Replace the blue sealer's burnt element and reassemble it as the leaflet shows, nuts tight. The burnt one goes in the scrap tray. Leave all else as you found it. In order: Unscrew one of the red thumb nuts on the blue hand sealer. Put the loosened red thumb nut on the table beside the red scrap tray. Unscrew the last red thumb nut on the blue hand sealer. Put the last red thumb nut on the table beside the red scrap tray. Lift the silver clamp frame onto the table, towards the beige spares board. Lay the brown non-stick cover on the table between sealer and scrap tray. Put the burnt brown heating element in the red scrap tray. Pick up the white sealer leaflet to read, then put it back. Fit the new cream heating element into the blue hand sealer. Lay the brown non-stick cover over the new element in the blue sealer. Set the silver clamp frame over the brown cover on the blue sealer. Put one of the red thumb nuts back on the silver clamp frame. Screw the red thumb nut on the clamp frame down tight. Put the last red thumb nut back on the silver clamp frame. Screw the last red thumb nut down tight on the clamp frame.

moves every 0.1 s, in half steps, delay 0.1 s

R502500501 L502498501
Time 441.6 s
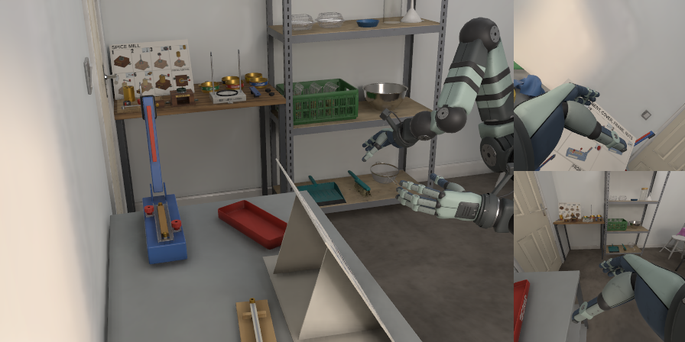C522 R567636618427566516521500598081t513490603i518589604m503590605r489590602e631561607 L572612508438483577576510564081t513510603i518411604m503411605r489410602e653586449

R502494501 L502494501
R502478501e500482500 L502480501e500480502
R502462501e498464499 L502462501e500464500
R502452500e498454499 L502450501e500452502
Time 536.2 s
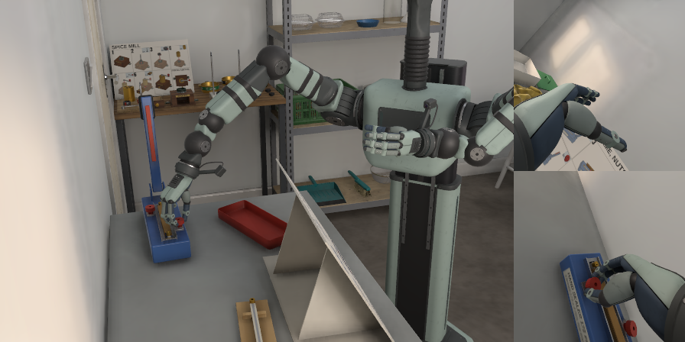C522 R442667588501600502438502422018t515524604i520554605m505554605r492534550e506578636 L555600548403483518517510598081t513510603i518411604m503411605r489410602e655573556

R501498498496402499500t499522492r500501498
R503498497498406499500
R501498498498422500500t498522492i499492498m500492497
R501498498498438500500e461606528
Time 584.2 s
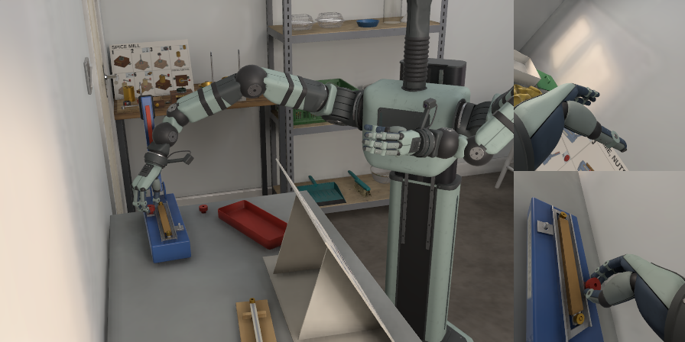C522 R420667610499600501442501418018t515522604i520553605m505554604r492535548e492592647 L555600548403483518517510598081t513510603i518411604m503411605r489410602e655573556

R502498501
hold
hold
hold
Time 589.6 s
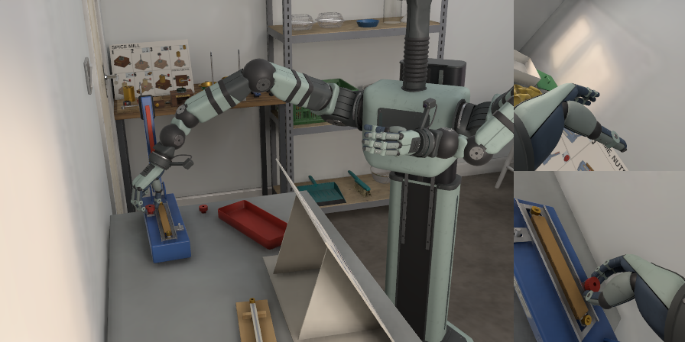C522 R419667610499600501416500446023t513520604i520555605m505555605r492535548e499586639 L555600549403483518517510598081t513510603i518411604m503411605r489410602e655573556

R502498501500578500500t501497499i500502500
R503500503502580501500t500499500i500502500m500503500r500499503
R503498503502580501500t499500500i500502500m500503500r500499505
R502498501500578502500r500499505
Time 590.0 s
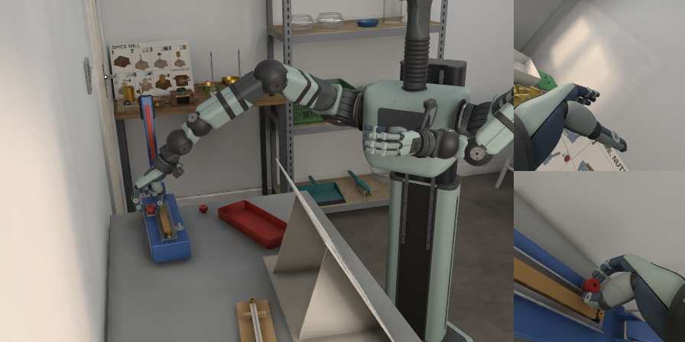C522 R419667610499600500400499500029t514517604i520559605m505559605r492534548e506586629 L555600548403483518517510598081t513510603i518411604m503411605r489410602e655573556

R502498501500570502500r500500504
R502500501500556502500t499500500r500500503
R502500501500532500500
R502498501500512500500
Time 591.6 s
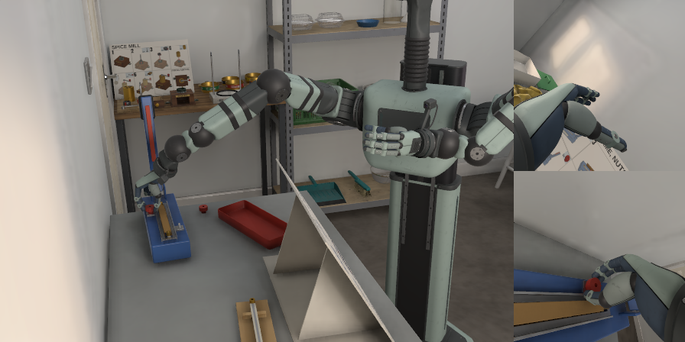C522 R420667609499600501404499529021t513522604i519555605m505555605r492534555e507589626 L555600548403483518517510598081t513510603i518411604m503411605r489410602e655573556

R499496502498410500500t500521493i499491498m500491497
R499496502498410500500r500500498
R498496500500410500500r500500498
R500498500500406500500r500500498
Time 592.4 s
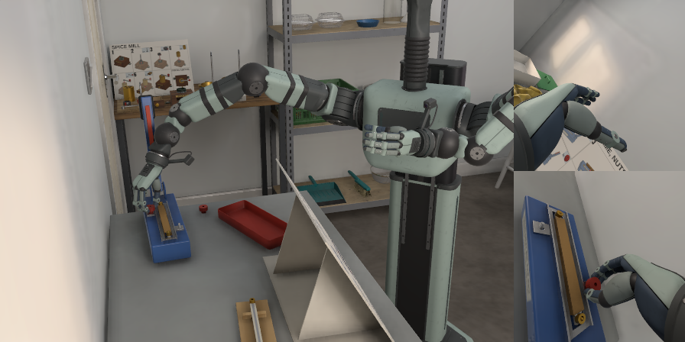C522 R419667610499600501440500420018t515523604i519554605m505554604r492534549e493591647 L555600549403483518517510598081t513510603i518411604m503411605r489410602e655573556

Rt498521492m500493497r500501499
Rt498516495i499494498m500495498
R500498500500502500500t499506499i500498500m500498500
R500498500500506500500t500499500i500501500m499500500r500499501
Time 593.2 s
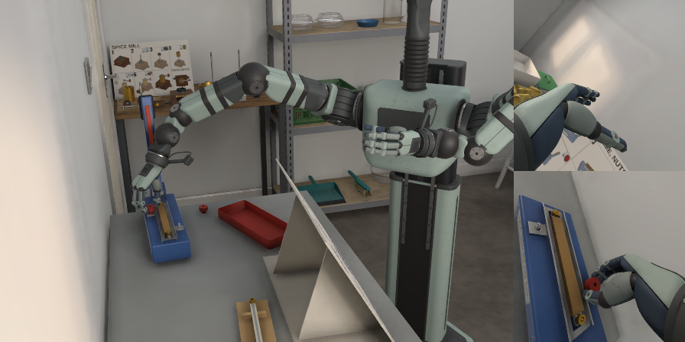C522 R419667610500600501432500427023t515520605i520556605m505555604r492534549e494589645 L555600548403483518517510598081t513510603i518411604m503411605r489410602e655573556

R504496499500578502500t500497500i500504500m500504500
R504498499500576500500
R502500501500576500500m500503500r500500502e534510446
R501500504502578501500t499500500i500501500r500500504
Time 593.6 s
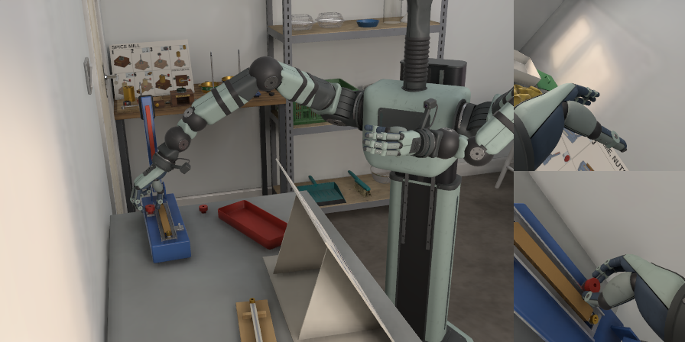C522 R419667610499600500404499472029t515517604i520559605m505558605r492533549e503584634 L555600548403483518517510598081t513510603i518411604m503411605r489410602e655573556

R502498501502580501500i500501500r500500504
R504498501500580502500t498500500i500501500m500501500r500500504
R502498501500572502500m500501501
R502498501500556502500i500501500
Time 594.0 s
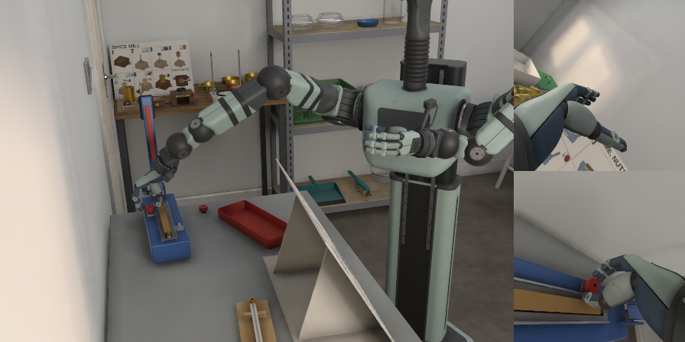C522 R420667610499600501404499529031t514517604i520560605m505560605r492533553e507589625 L555600548403483518517510598081t513510603i518411604m503411605r489410602e655573556

R502500501500532500500
Rr500500501
R503498503500502500500
hold
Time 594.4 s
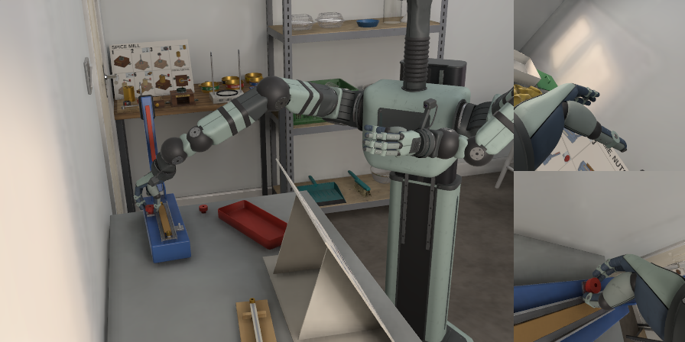C522 R420668610499600501415499553032t513517604i520561605m505561605r492533555e506595623 L555600548403483518517510598081t513510603i518411604m503411605r489410602e655573556

Rt500502500i500499500m500498500
R500498502500498500500t500505500i500496500m500495500
R500498502500496500500m500494500
R500498502500496500500t500504500i500496500m500495500
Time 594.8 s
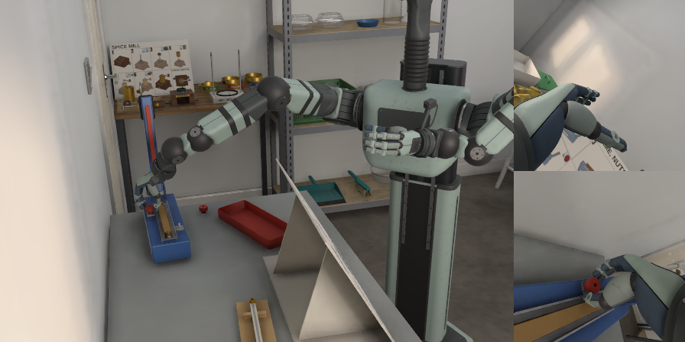C522 R420667610499600501415499553028t513519604i520560605m505559606r492533556e506595623 L555600548403483518517510598081t513510603i518411604m503411605r489410602e655573556

R502498501500494500500t500499500i500496500
R503498503500482500500t500502499i500501500m500499499
R502498501500466500500t501511498i500497499m500495498r500501499
R502498501500442500500t501517496i499494499m500493497r500500497
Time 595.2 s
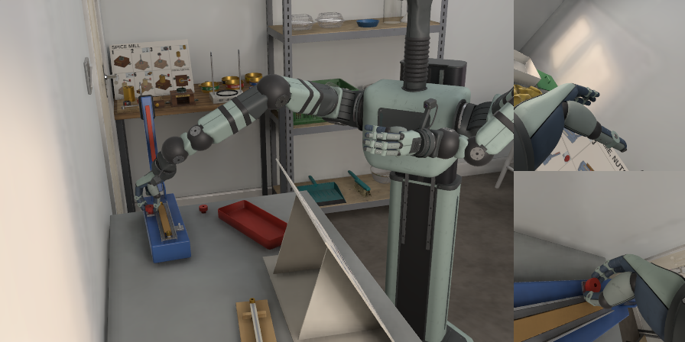C522 R420667610499600501412499547023t513520604i520556605m505555605r492533556e507593624 L555600548403483518517510598081t513510603i518411604m503411605r489410602e655573556

R500498502500422500500t500512497i499496499m500494498
R500498502500412498500t500513496i499496499m500492497r500500498
R500498502500408498500t500515496i500495499m499491497r500500498
R500498500498410499500t500517495i500493498m499490496r500500498
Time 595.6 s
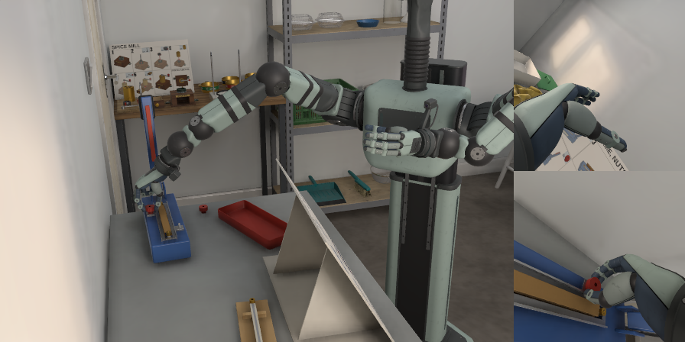C522 R420667610499600501400499498020t514522604i519555605m505554605r492534553e506586629 L555600548403483518517510598081t513510603i518411604m503411605r489410602e655573556

R500498500498412500500t500519494i499492498m499489496r500500498
R500498500498408500500t500521493r500500498
R502498500500406500500r500500498
R502498500500438500500r500500498
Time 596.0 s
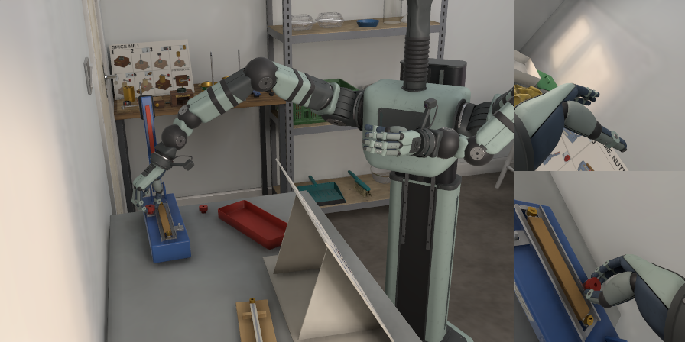C522 R419667610499600501422500437018t514522604i520554605m504553605r492534550e497587641 L555600548403483519517510598081t513510603i518411604m503411605r489410602e655573556

R500498502500474500500r500501498
hold
R502498500t499522492i499492497m501491496
Rt499516495i499494498m500493497
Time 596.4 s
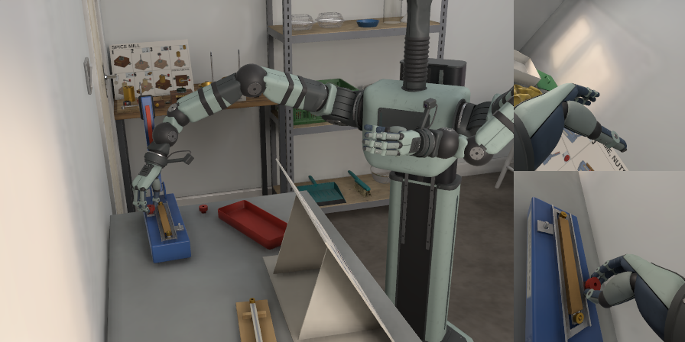C522 R419667610499600501443500418018t514523604i520554605m504553605r492534548e492592648 L555600548403483518517510598081t513510603i518411604m503411605r489410602e655573556

R502498500500502500500t500506499i500498500m500497499
R502496500500506500500t501500500i500501500m499500500
R502498500500520500500t501500500i500501500
R502498501500534500500t500500499i500501500m500501500
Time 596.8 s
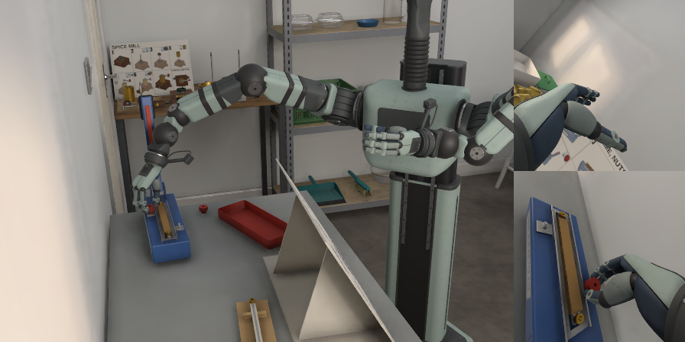C522 R419667610499600501441500419020t514521605i520554605m504553605r492535548e493591647 L555600548403483518517510598081t513510603i518411604m503411605r489410602e655573556

R502498501500554500500t500500499i500502500e534476455
R502496501500572500500t500498500i500503500m500503500
R504496501500578502500t500496500i500505500m500507500r500499503
R504498501500576502500t499496500m501506500r500499505
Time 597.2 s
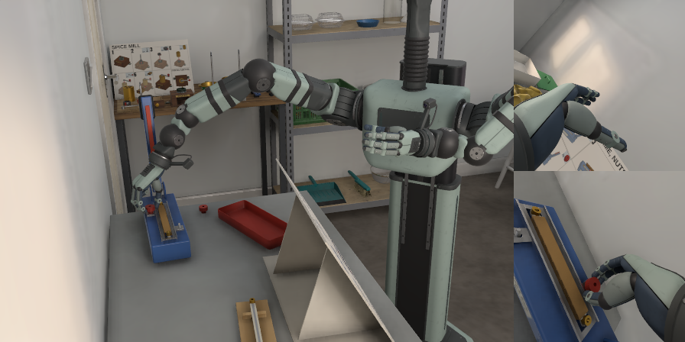C522 R419667610500600501416500446024t514519604i520557605m504555605r492535548e499586639 L555600548403483518517510598081t513510603i518411604m503411605r489410602e655573556

R503500503500576502500t499498500m501504500r500499505
R502500501500578500500t499500500r500500504
R502498501500580500500t499501500i500501500r500500503
R502498501502580501500
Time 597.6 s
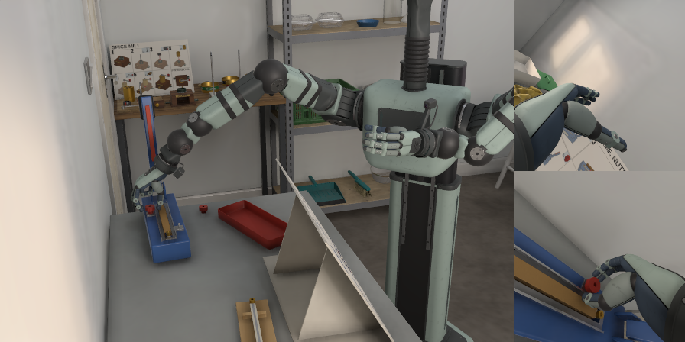C522 R419667610499600500400499500032t513516604i520561605m505561605r492533553e506586629 L555600548403483518517510598081t513510603i518411604m503411605r489410602e655573556

R502498501502570501500
R502498501500556502500
R501498504500532502500
R503500503500512500500
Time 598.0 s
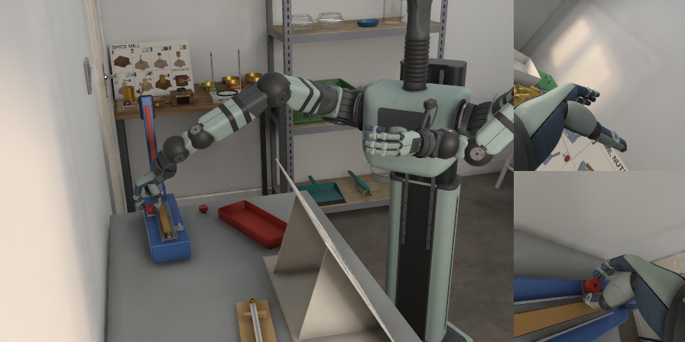C522 R420667610499600501413499549032t513517604i520561605m505561605r492533555e506593624 L555600548403483518517509598081t513510603i518411604m503411605r489410602e655573556

hold
hold
R500498502500498500500t500501500i500499500m500498500
R500498500500496500500t500505500i500496500m500495500
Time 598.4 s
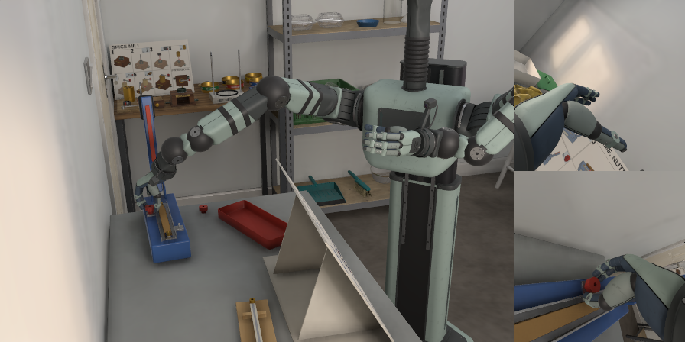C522 R420668610499600501415499553032t513517604i520561605m505561605r492533555e506595623 L555600548403483518517510598081t513510603i518411604m503411605r489410602e655573556

hold
R502498501500494500500t500504500i500496500m500495500
R502498501500482500500t500499500i500496500
R503498503500466500500t500501500i500501500m500499500
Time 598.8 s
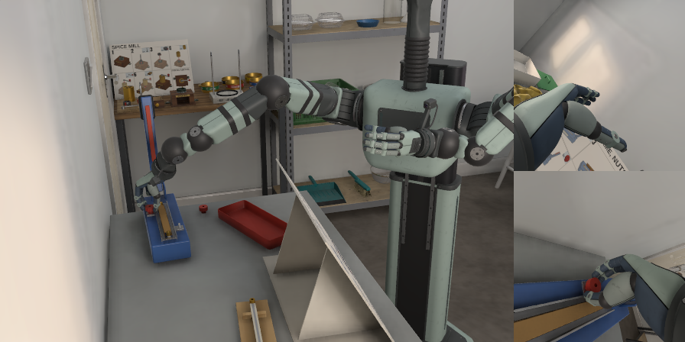C522 R420668610499600501413499550023t513520604i520557605m505555605r492533555e506594623 L555600548403483518517510598081t513510603i518411604m503411605r489410602e655573556

R502498501500440500500t501510498i499497499m500497498r500501499
R502496501500420500500t501518496i499493498m500493497r500500497e498464525
R500496502498412499500t501514497i499494499m500494498
R500496500498410499500t500514496m500493498r500500498
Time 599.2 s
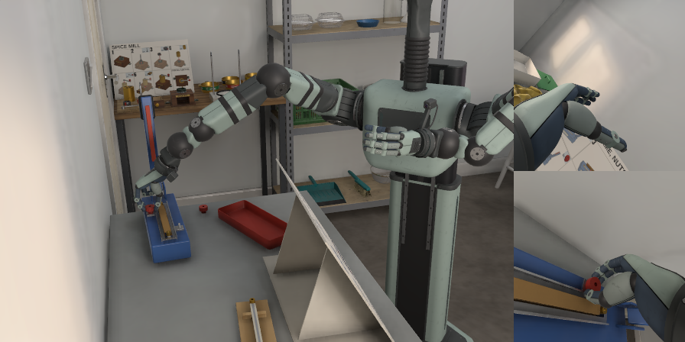C522 R420667610499600501400499505019t514523604i520555605m505554605r492534553e507587627 L555600548403483518517510598081t513510603i518411604m503411605r489410602e655573556

R500496500498412500500t500516495i499493498m500492497r500500498
R500496500500412500500t500518494i499492498m500491497r500500498
R500498498500408500500t500520493i499491497m500490496r500500498
R501498498500408498500r500500498
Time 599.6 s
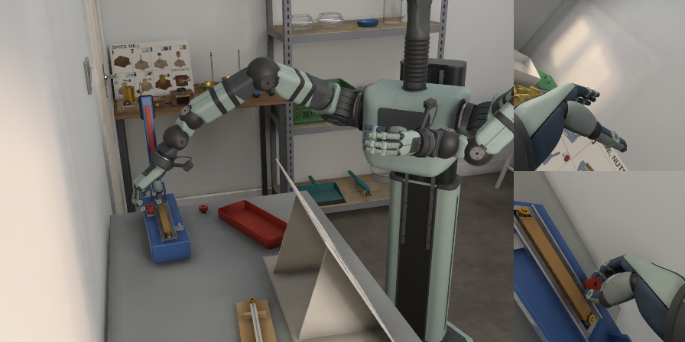C522 R419667610499600501417500444018t514523604i519554605m505553605r492534551e500585638 L555600548403483519517510598081t513510603i518411604m503411605r489410602e655573556

R502496500498438500500m500491496r500500498
Ri499493498r500501498
R502496500500496500500
hold
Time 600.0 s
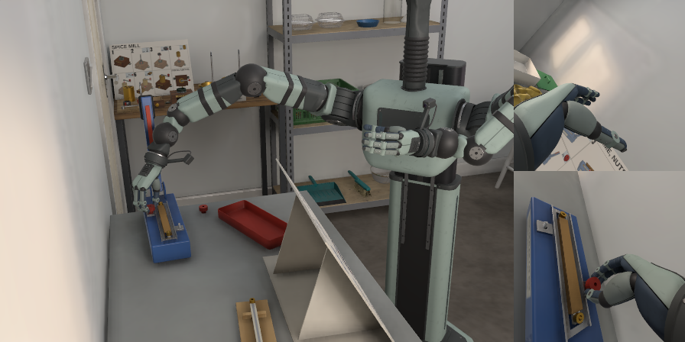C522 R419667610499600501442500418018t514523604i520554605m505553605r492534548e493591647 L555600549403483518517510598081t513510603i518411604m503411605r489410602e655573556

hold
R502496500500502500500t500516495i499494498m500494497r500501499
R502496500500506500500t500505498i500498499m500498499r500501500
R502496500500518500500t500499500i500501500m500501500r500499500
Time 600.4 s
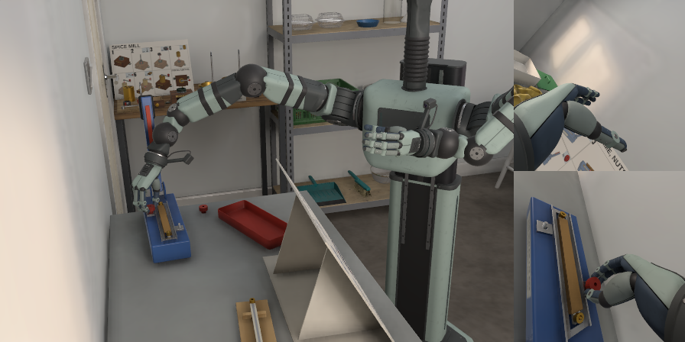C522 R419667610499600501441500419019t514522604i519554605m505553605r492535547e492591647 L555600548403483518517510598081t513510603i518411604m503411605r489410602e655573556

R502496500500534500500r500499501
R502496501500556502500i500501500m500501500
R504498501500572502500t500501500i500501500m500501500
R506498501500576500500t501499500i500503500m500503500
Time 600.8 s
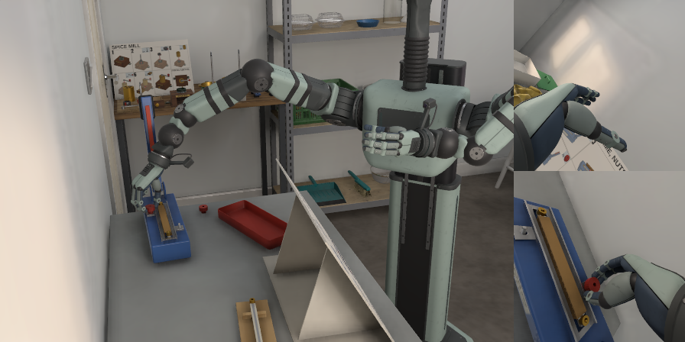C522 R419667610499600501420500440023t513520605i520556605m505554605r492534548e497587642 L555600548403483518517510598081t513510603i518411604m503411605r489410602e655573556

R504498501500576500500t501497499i500505500m500506500r500500502e540498443
R502498501502578501500m500506500r500499504
R500500502502578501500t499498500r500499505
R502500501500580502500r500500504
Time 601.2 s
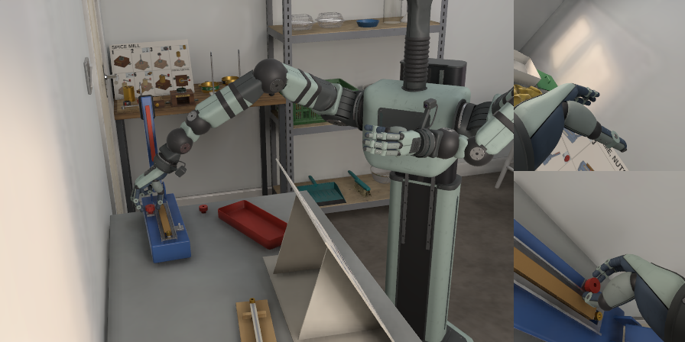C522 R419667610499600501400499492030t514517604i520560605m505560605r492534551e505585631 L555600548403483518517510598081t513510603i518411604m503411605r489410602e655573556

R503500503500580502500i500501501r500500503
R503498503500570502500
R502498501500556500500
R502498501500532500500
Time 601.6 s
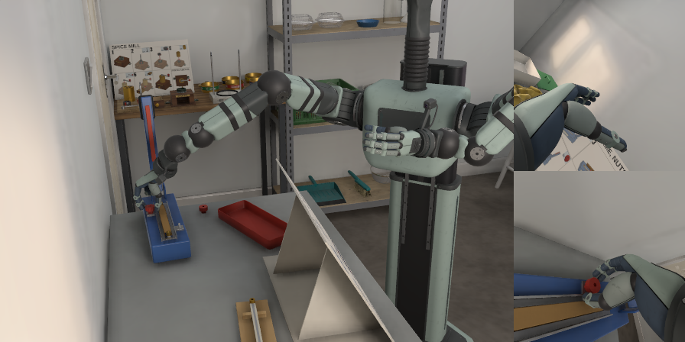C522 R420667610499600501411499545032t513517604i520561606m505561605r492534555e507591624 L555600548403483518517510598081t513510603i518411604m503411605r489410602e655573556

R502498501500512500500
Rr500500501
R502498501
Rt500502500i500497500m500499500
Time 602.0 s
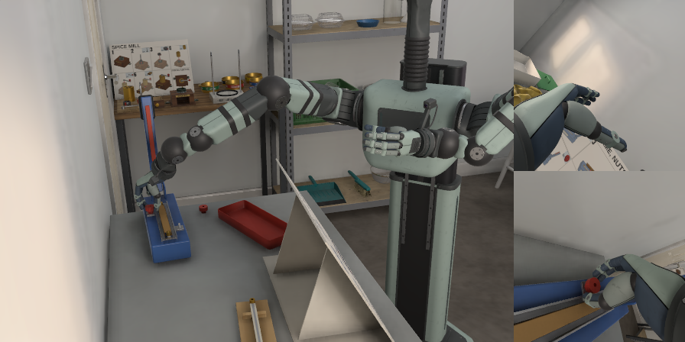C522 R420667610499600501415499553032t513517604i520561606m505561605r492534555e506594623 L555600548403483518517510598081t513510603i518411604m503411605r489410602e655573556

R500500502500498500500t500505500i500494500m500496500
Ri500494500
R502498501500496500500t500504500i500495499m500496500
R502498501500492500500t500499500i500497500m500496500
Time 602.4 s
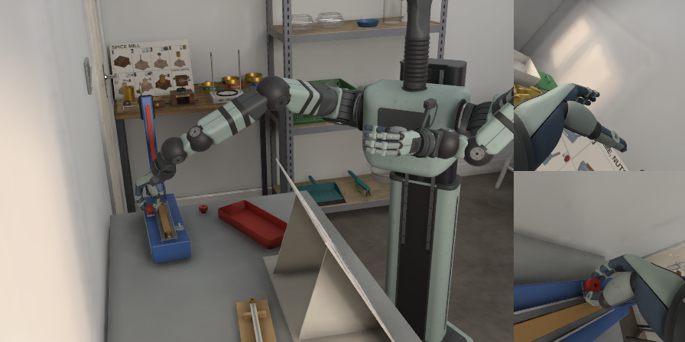C522 R420668610499600501415499552024t513520605i520556606m505558605r492534556e506595623 L555600548403483518517510598081t513510603i518411604m503411605r489410602e655573556

R503498503500482500500t500503500i500498500m500499500
R503498503500466500500t500510498i499495499m500498499r500500498
R502498501500442500500
R500498502500422500500m500498499r500500497
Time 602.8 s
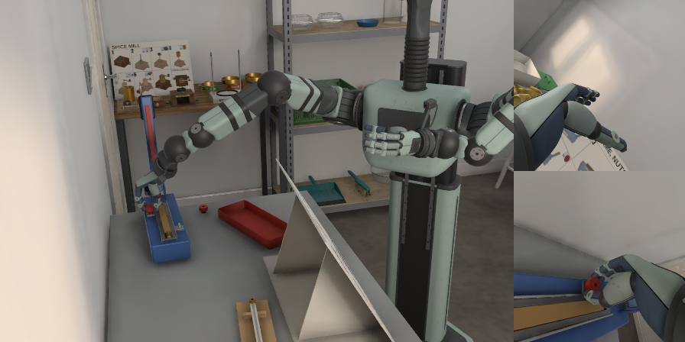C522 R420667610499600501406499535021t513522605i520554606m505555605r492534555e507591624 L555600548403483518517510598081t513510603i518411604m503411605r489410602e655573556

R500496502500412498500t500512497i500492498m500496499
R500496502498410499500t500514496i499491497m500495498r500500498
R500498500498410500500t501516496i499490497m500494498r500500498
R502496500498412500500t501518495i498489497m500493498r500500498
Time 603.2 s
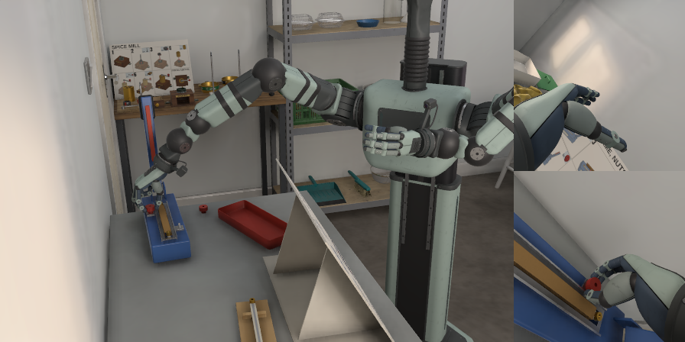C522 R420667610499600501404500473019t513522604i520554605m505555604r492534552e504585632 L555600548403483518517510598081t513510603i518411604m503411605r489410602e655573556

R502496500500408500500t501520493i498488496m500493497r500500498
R500498500500408498500t501522492i498487496m500491497r500500498
R500498502500438500500i499488496m500492497r500500498
Rr500501498
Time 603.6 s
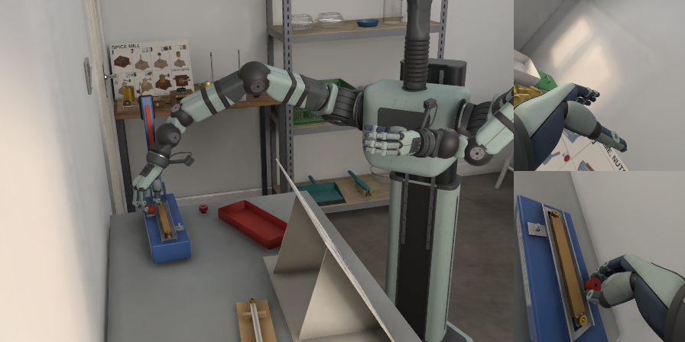C522 R419667610499600501438500421019t513522604i520553606m506554604r492534549e494589645 L555600548403483518517510598081t513510603i518411604m503411605r489410602e655573556

R502496500500496500500t501521493i498489496m499493497
Rt501519494m499494498
Rt501515496i498492498m500496499r499501499
Rt500509498i499495499m500498500
R502496501500502500500t500503499i500498499m500499499r501500500
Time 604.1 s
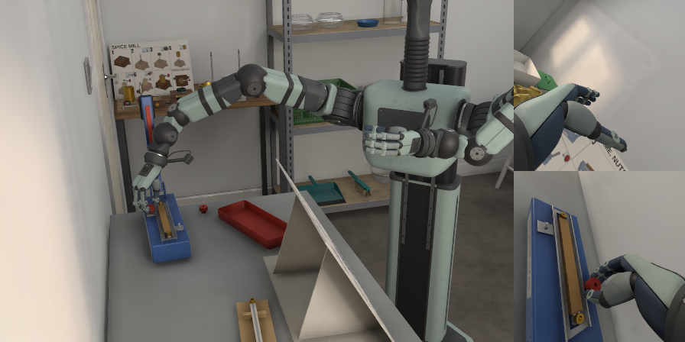C522 R419667610499600501442500418019t513522605i520553606m505554605r492535547e492591648 L555600548403483518517510598081t513510603i518411604m503411605r489410602e655573556

R502498501500506500500t500500499i500500499m500500499r501499501
R502498500500518500500t500500499
R502496501500534500500t501500500i500501500m500501500e523484466
R502496501500556502500
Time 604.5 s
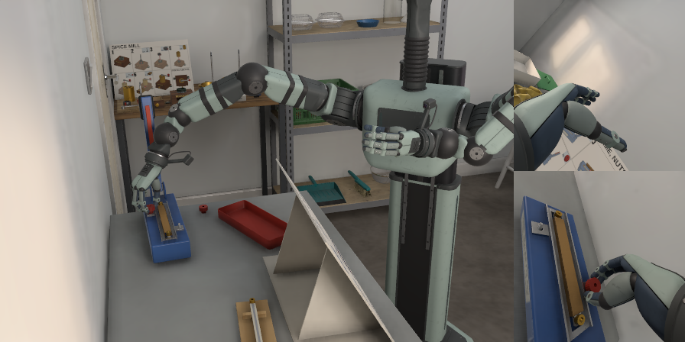C522 R419667610500600501435500424022t513519604i520554605m505555604r492534548e493590646 L555600548403483518517510598081t513510603i518411604m503411605r489410602e655573556

R504498501500572502500t500498500i500503500m500503500
R504498501500576502500t500495500i500508500m500506500r500500502
R502498501500576500500t500496500i500507500m500505501r500499504
R503500503500576500500t500499500i499504500r499499505
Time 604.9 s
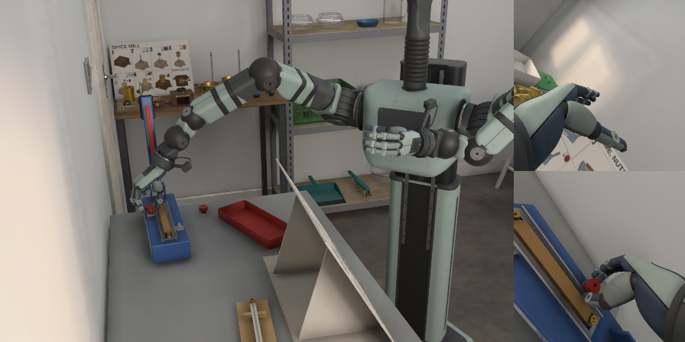C522 R419667610499600501406499465030t513517604i521560605m505559604r492534549e501585636 L555600548403483518517510598081t513510603i518411604m503411605r489410602e655573556

R503500503500578502500t500501500r499500505
R502498501502580501500
R502498500500580502500
R502498501500570502500
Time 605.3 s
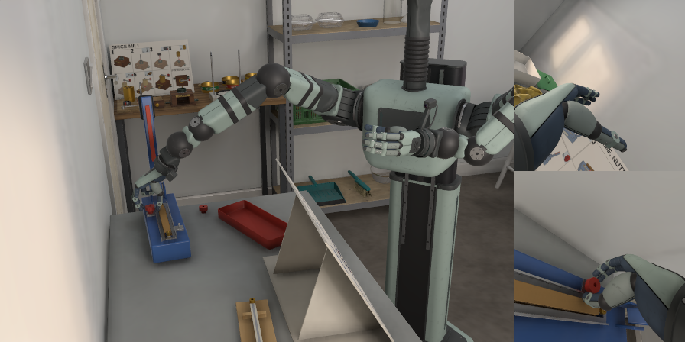C522 R420667610499600501402499521032t513517604i520562605m505561605r491534555e507587627 L555600548403483518517510598081t513510603i518411604m503411605r489410602e655573556

R503498503500556500500
R503498503500532500500
R502498501500512500500
R502498501
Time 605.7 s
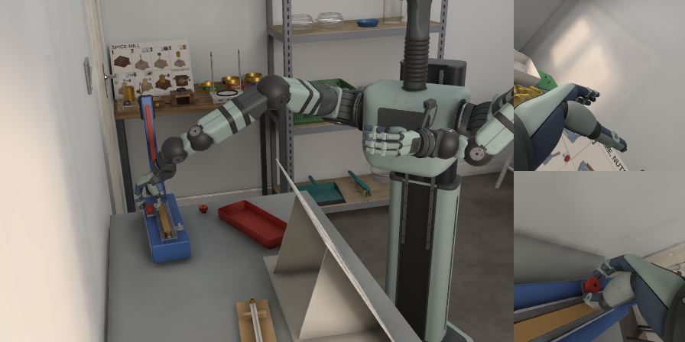C522 R420667610499600500415499553032t513517604i520562605m505561605r491534555e506594623 L555600548403483518517510598081t513510603i518411604m503411605r489410602e655573556

hold
Rt500502500i500498500m500498500
R500498502500498500500t500505500i500495500m500495500
Rm500495500
R502498501500496500500t500504500i500495500m500495500
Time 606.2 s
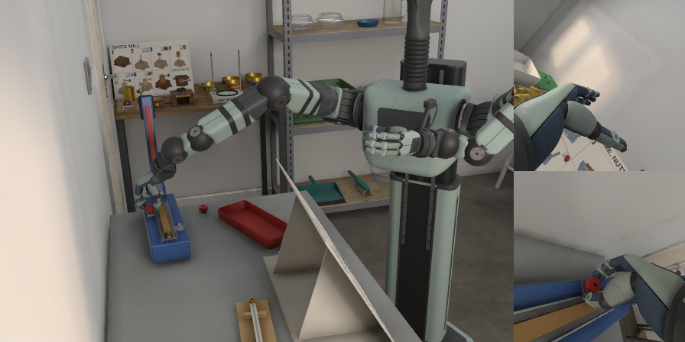C522 R420667610499600501415499553028t513519604i520560605m505559605r491534555e506594623 L555600548403483518517510598081t513510603i518411604m503411605r489410602e655573556

R502498501500492500500t500501500i500499500m500499500
R502498501500482500500t500508498i500497499m500497498r500500499
R500498502500466500500t501516495i499494498m500494497r500500497
R500498502500442500500t502522493i499491497m500491496
